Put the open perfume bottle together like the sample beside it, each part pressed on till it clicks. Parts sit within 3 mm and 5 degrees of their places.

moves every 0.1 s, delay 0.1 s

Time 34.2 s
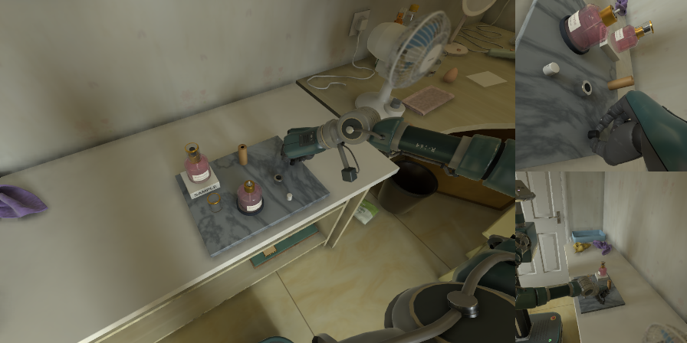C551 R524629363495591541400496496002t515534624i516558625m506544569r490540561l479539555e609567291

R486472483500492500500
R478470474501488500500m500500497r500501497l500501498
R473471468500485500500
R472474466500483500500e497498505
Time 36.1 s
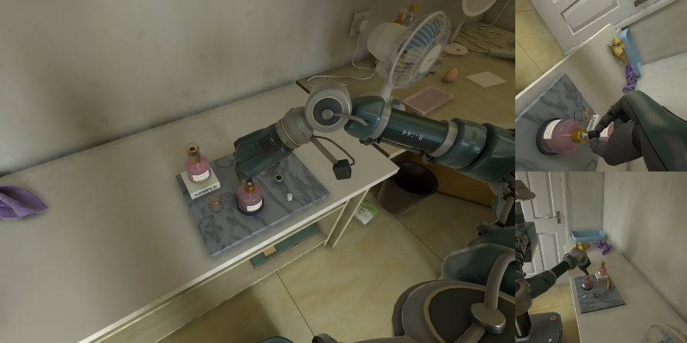C551 R496606329474591533415495447002t515534624i516558625m507545563r490543556l478541551e603569300

R499506498
R499506498
R500504499
R500502499
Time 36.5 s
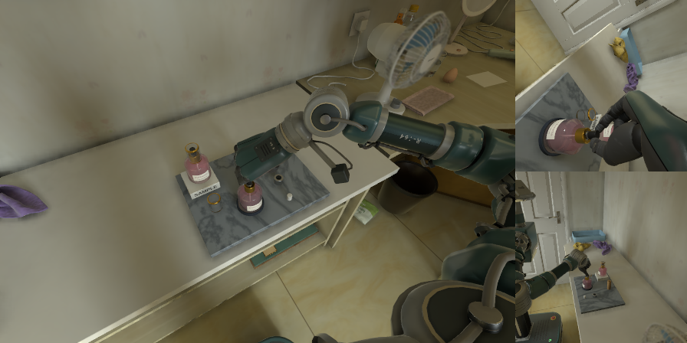C551 R496608329474591533415495447002t515534624i516558625m507545563r490543556l478541551e603570300

hold
hold
hold
Rt501504499i501496499
Rt501500500i500499500
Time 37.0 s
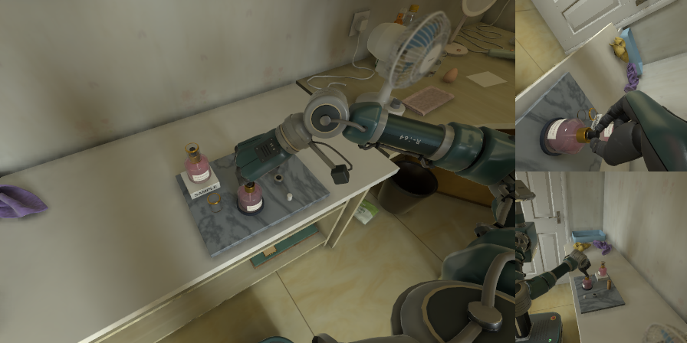C551 R496609329474591533415495447003t515534624i516558625m507545563r490543556l478541551e603570300

Rt500499500i500501500
Rt500498500i500501500
R499500499t500498500i500502500
Rt500497500i500503500
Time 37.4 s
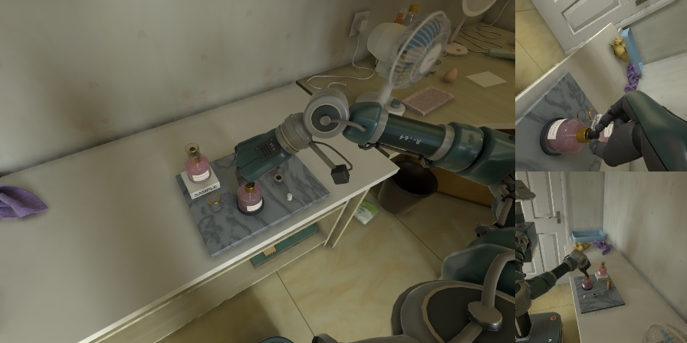C551 R496609329474591533415495447006t515532624i516560626m507545563r490543556l478541551e603570300

Rt500496500i499506500m500498503r500498504l500500502
Rt500497500m500499503r500499504l500499503
Rm500499508r500498507l501498506
Rm500500505r500500504
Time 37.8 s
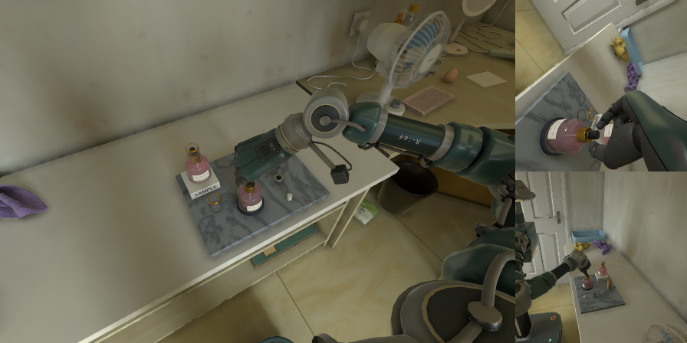C551 R496609329474591533415495447011t515528624i515565626m507544566r490541560l478540554e603570300

R499497498r500500504l500500503
R499492498m500500502r500500502l500500502
R501490500m500500502r500500502
R504490501r500500502l501499502
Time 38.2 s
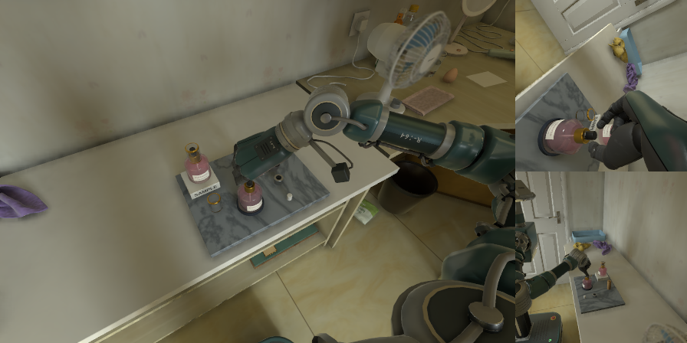C551 R496606329474591533415495447012t515528624i515566626m507543571r490541564l478540558e603569300

R507493503m500500502l501500501
R510497505m499500502r500499501l501500501
R510500505m499500502r500499501
R506502503m500500502
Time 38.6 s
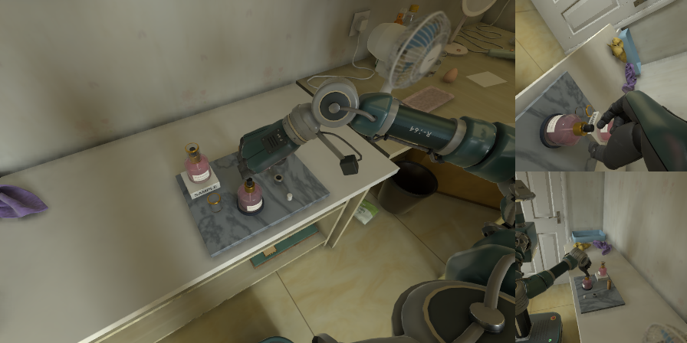C551 R500605331474591533415495447012t515528624i515566626m506543573r490541566l479539559e605568298

R502505501
R501508499
R500509499
R500510498
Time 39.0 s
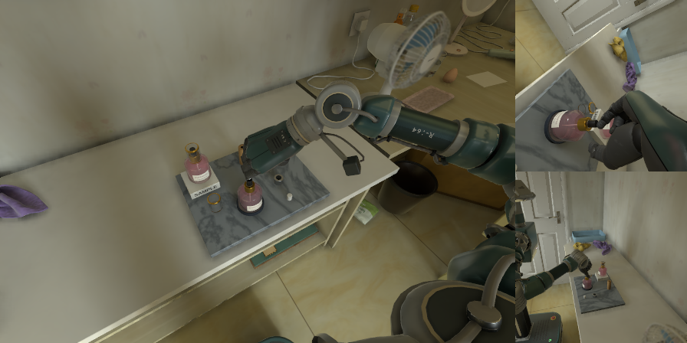C551 R500607332473590534415495447012t515528624i515566626m507543574r490540566l479539559e605568297

R500511499499499499500
hold
R500508499
R500503498
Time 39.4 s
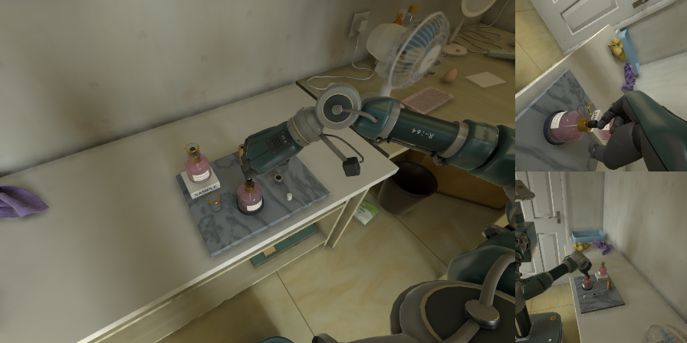C551 R500607332472590533416493446012t515528624i515566625m507543574r490540566l479539559e605568297

R500497498
R500489499
R499485499
hold
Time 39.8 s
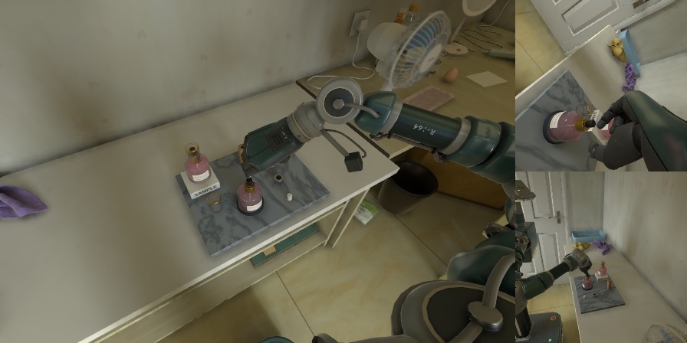C551 R501603332473591533416495446012t515528624i515566626m507543574r490540566l479539559e605567297

hold
hold
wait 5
R487497497499498499500t500494500i500505500
R474496494498495498500t500489500i500511500
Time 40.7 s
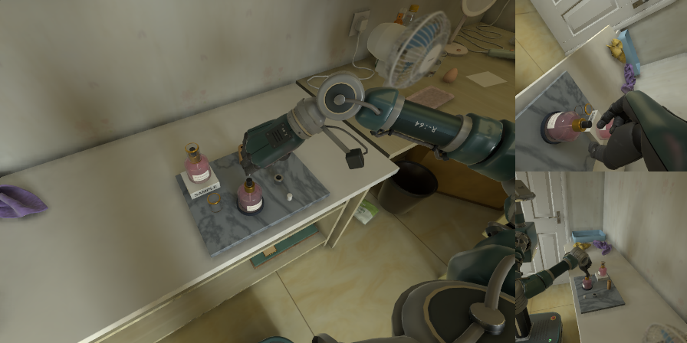C551 R499602332474591532416495445013t515527624i515567626m507543574r490540566l479539559e603568300

R460503493496491497500t500488500i500511500e464517534
R454514492496488496500e456520536
R455525492495486495500e454521532
R463533493495487496500
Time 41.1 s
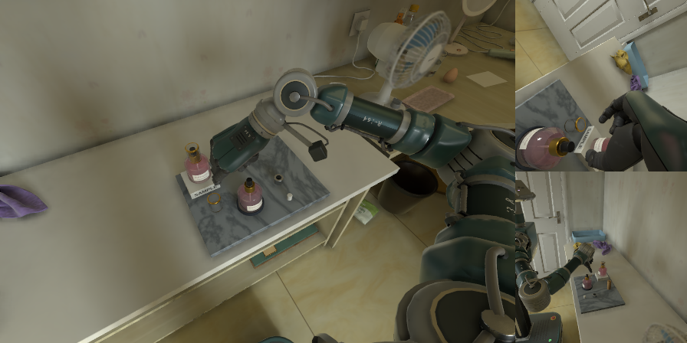C551 R481608328475594521426496432030t515516624i515577626m507543574r490540566l479539559e585577314

R477533495497490497500
R489527496498494498500
R496515498
hold
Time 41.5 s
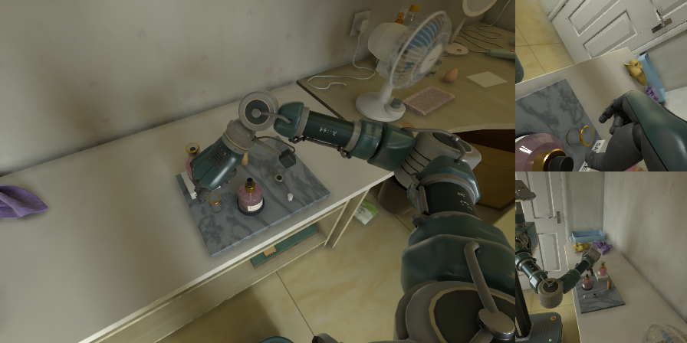C551 R475619326476596515434495425030t515516624i515577626m507543574r490540566l479539559e577582317

hold
hold
hold
R499508499500499500500t500504500i500496500
R499517498t500506500i500494500
